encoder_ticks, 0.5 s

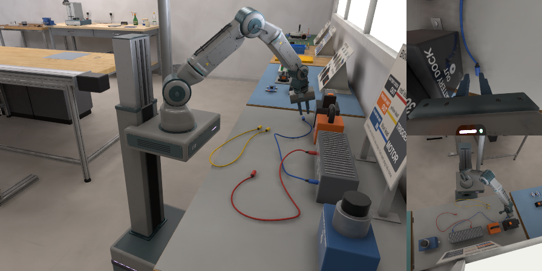R joints -32 43 15 92 -12 25 -55, 520 443 45, 21 30 -93, -93 -23 -28, 22. Torso joints 506. Base. Camera 660 -1007 566, -39 81 -43, 90 43 0
1686,2538,2219,3100,1910,2331,1427,22,506,0,0,2048

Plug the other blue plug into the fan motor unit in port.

1684,2568,2214,3108,1901,2294,1425,22,506,0,0,2048
